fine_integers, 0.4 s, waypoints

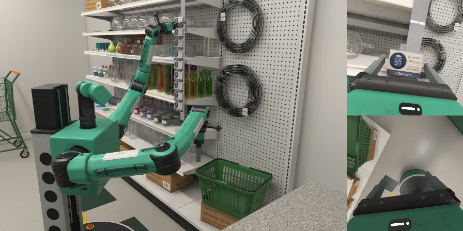R 571 87 683, 0 0 -100, 0 -100 0, 110. L 396 695 1328, 68 67 28, 70 -71 0, 110. Camera 635 -1219 1228, -14 96 -26, 99 14 0
57137,8710,68298,31394,15,-33,11000,39553,69524,132821,-14672,-5970,-19615,11000

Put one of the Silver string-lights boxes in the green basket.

57095,8701,68302,31405,14,-17,11000,39495,69507,132820,-14756,-5963,-19537,7500
